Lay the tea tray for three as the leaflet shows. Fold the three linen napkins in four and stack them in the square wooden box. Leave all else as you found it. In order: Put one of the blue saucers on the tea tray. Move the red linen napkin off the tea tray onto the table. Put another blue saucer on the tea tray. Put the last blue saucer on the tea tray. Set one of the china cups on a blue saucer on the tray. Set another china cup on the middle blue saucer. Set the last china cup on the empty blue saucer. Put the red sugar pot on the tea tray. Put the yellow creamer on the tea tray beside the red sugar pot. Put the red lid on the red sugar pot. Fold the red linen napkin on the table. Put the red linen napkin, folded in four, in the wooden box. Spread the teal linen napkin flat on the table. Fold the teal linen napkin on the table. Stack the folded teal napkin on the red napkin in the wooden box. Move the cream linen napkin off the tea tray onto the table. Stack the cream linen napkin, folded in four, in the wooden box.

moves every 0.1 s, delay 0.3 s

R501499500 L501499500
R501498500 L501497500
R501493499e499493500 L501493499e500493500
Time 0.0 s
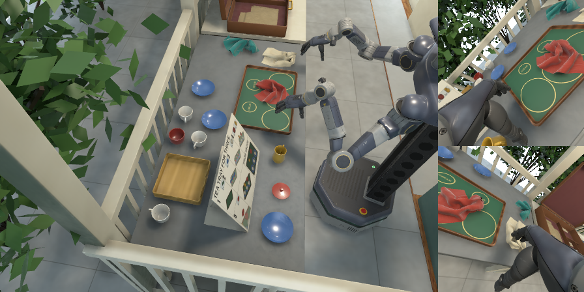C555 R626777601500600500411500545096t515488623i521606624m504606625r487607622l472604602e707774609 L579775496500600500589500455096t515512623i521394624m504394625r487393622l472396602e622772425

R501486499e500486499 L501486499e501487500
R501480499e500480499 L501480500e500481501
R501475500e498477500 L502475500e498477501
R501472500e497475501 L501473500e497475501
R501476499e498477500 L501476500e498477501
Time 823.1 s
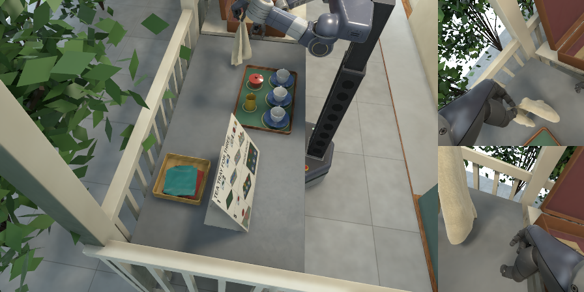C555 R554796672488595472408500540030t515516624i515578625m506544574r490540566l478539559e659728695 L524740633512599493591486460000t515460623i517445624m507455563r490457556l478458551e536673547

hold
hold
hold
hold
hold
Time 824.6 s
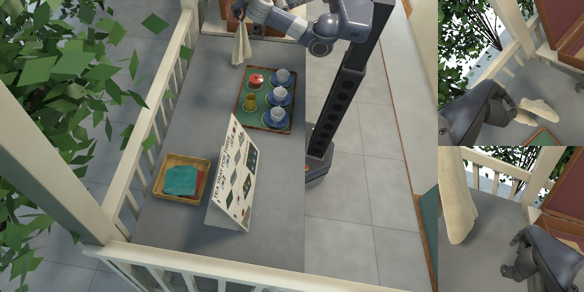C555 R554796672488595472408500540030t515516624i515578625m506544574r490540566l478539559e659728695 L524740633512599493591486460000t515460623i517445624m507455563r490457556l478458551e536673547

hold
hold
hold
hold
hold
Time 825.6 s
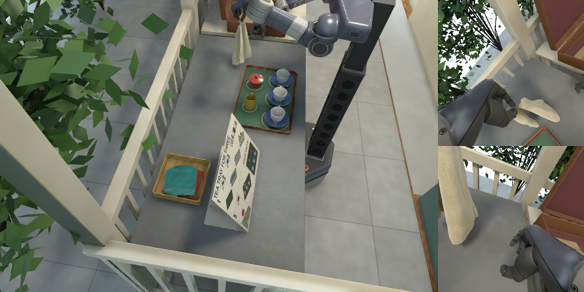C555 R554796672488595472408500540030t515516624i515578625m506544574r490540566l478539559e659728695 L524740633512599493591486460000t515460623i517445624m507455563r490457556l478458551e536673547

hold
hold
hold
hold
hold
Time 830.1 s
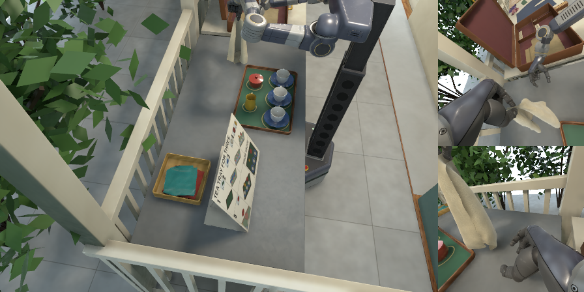C555 R538791665501568427400500499030t515516624i515578625m506544574r490540566l478539559e638739692 L520737632501600492524492403000t516460623i517445624m507455563r490457556l478458551e530686533

hold
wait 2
R500500497500498500500
R498500495500495500500t500498500i500502500
R495501491499492500500e479497500
R493503488499489500500t500497500i500503500
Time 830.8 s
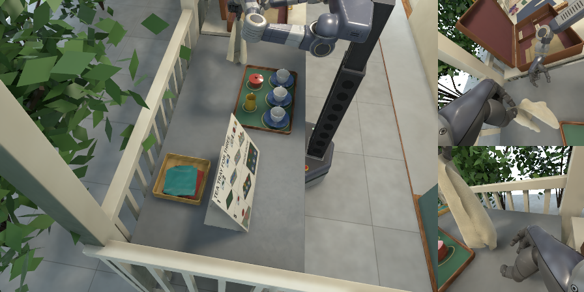C555 R538791665501568427400500498030t515516624i515578625m506544574r490540566l478539559e638739692 L520737632501600492524492403000t516460623i517445624m507455563r490457556l478458551e530686533

R491504487499487499500
R491504486498487499500t500497500i500503500
R491503486498487500500
R493503487498488500500t500498500
R495502490499491500500
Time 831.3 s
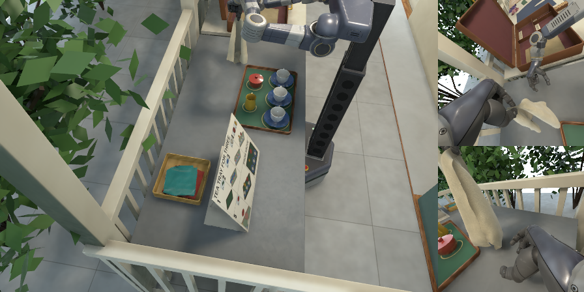C555 R534793659518566427403501477035t515513624i515581625m506544574r490540566l478539559e623738691 L520737632501600492524492403000t516460623i517445624m507455563r490457556l478458551e530686533

R497500494500495500500
R499499497500498500500
R501499498
hold
hold
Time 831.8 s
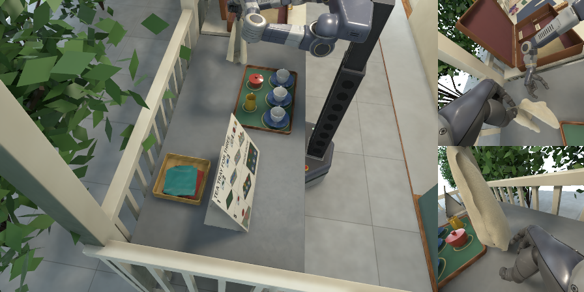C555 R532794655528564429407500463038t515511624i515583625m506544574r490540566l478539559e612738687 L520737632501600492524492403000t516460623i517445624m507455563r490457556l478458551e530686533

R506500499
R511501499499501500500
R517502499498503499500
R521502498498503499500e523505506
R519502495499503499500e521504505
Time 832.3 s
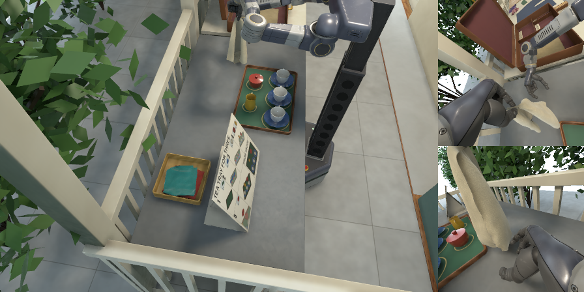C555 R533794655528564429407500463038t515511624i515583625m506544574r490540566l478539559e615739688 L520737632501600492524492403000t516460623i517445624m507455563r490457556l478458551e530686533

R515501491499502500500e516504502
R510501487
R506502486
R499501488
R493500490
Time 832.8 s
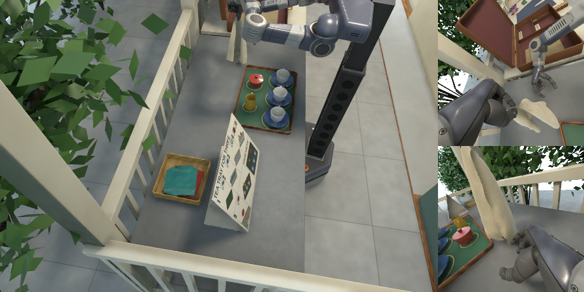C555 R542796652525562425405500468038t515511624i515583625m506544574r490540566l478539559e626741690 L520737632501600492524492403000t516460623i517445624m507455563r490457556l478458551e530686533

R490499491
R489499493
R489499493
R489499493500500500500
R491499495
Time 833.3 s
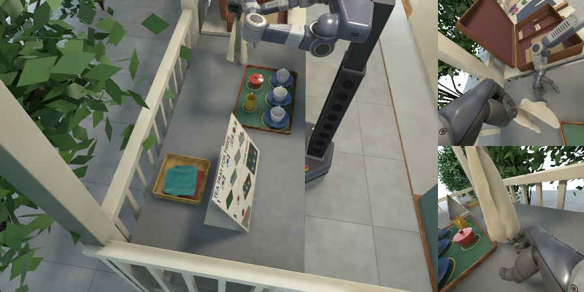C555 R539796647525562425405500468038t515511624i515583625m506544574r490540566l478539559e623742688 L520737632501600492524492403000t516460623i517445624m507455563r490457556l478458551e530686533

R494499496
hold
R500499498
hold
hold
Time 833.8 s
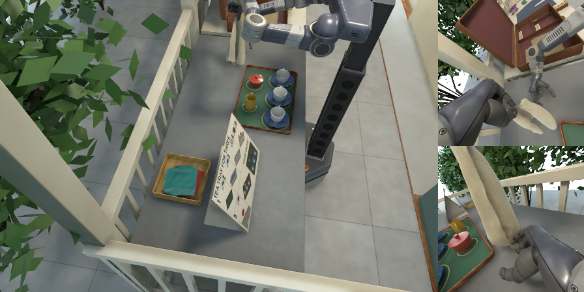C555 R534796645526561425405500468038t515511624i515583625m506544574r490540566l478539559e618742687 L520737632501600492524492403000t516460623i517445624m507455563r490457556l478458551e530686533

hold
hold
hold
hold
hold
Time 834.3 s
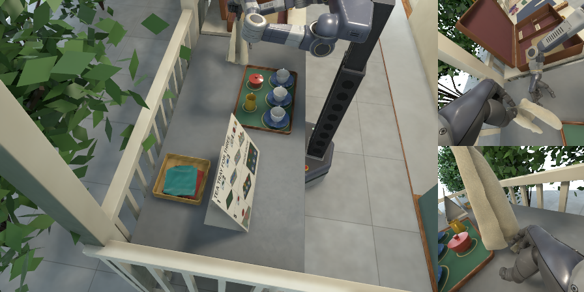C555 R534796645525562425405500468038t515511624i515583625m506544574r490540566l478539559e618742687 L520737632501600492524492403000t516460623i517445624m507455563r490457556l478458551e530686533

hold
hold
hold
hold
hold
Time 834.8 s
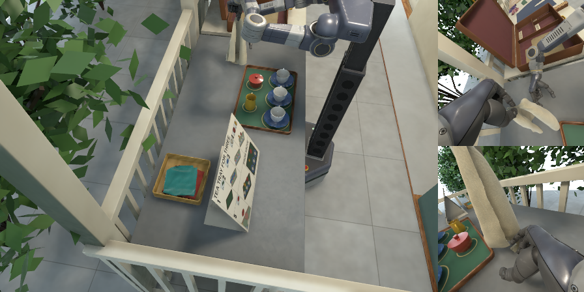C555 R534796645525562425405500468038t515511624i515583625m506544574r490540566l478539559e618742687 L520737632501600492524492403000t516460623i517445624m507455563r490457556l478458551e530686533

hold
hold
hold
hold
hold
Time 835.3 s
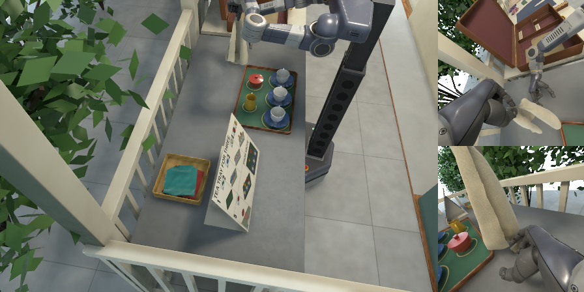C555 R534796645525562425405500468038t515511624i515583625m506544574r490540566l478539559e618742687 L520737632501600492524492403000t516460623i517445624m507455563r490457556l478458551e530686533

hold
hold
hold
hold
hold
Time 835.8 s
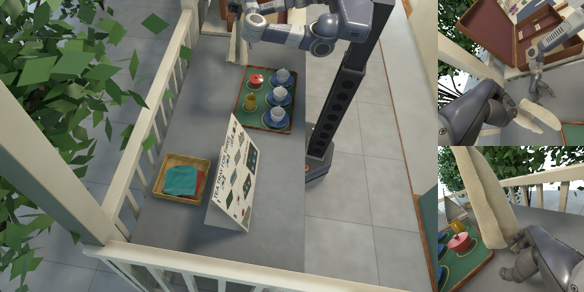C555 R534796645525562425405500468038t515511624i515583625m506544574r490540566l478539559e618742687 L520737632501600492524492403000t516460623i517445624m507455563r490457556l478458551e530686533

hold
hold
hold
hold
hold
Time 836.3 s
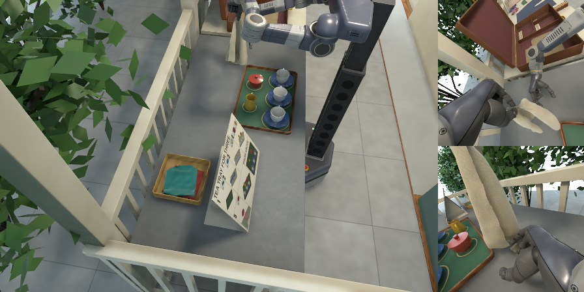C555 R534796645525562425405500468038t515511624i515583625m506544574r490540566l478539559e618742687 L520737632501600492524492403000t516460623i517445624m507455563r490457556l478458551e530686533

hold
R499499498
R496499497
R492499495
R490499493
R491500492
